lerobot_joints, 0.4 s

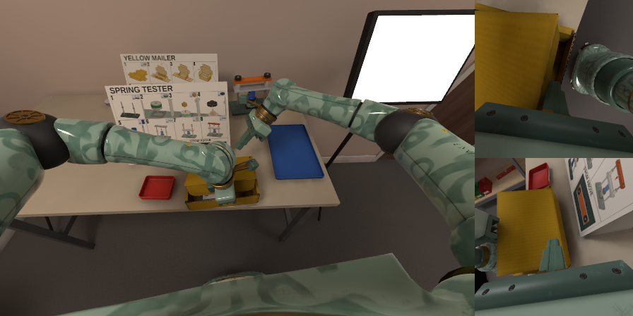R joints 76 30 -83 72 137 -79 -32, 523 -78 137, -17 63 -76, 97 -2 -23, 0. L joints 88 11 -110 106 91 -77 31, 372 -24 81, 8 -13 -99, -100 2 -9, 0. Torso joints 358. Base. Head -9 53. Camera 133 -11 586, 60 -9 -80, -15 -99 0
{"right_j1.pos": 76.3, "right_j2.pos": 30.3, "right_j3.pos": -83.2, "right_j4.pos": 71.6, "right_j5.pos": 136.6, "right_j6.pos": -78.8, "right_j7.pos": -31.7, "right_grip.pos": 0, "left_j1.pos": 88.0, "left_j2.pos": 11.4, "left_j3.pos": -110.1, "left_j4.pos": 105.8, "left_j5.pos": 91.0, "left_j6.pos": -76.6, "left_j7.pos": 30.7, "left_grip.pos": 0, "t1.pos": 357.9, "forward.pos": 0.0, "left.pos": 0.0, "turn_left.pos": 0.0, "pan.pos": -8.6, "tilt.pos": 52.8}

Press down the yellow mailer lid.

{"right_j1.pos": 76.9, "right_j2.pos": 39.8, "right_j3.pos": -86.5, "right_j4.pos": 97.1, "right_j5.pos": 127.4, "right_j6.pos": -71.8, "right_j7.pos": -17.8, "right_grip.pos": 0, "left_j1.pos": 87.8, "left_j2.pos": 11.4, "left_j3.pos": -110.1, "left_j4.pos": 105.6, "left_j5.pos": 91.1, "left_j6.pos": -76.4, "left_j7.pos": 30.4, "left_grip.pos": 0, "t1.pos": 357.7, "forward.pos": 0.0, "left.pos": 0.0, "turn_left.pos": 0.0, "pan.pos": -8.5, "tilt.pos": 52.8}
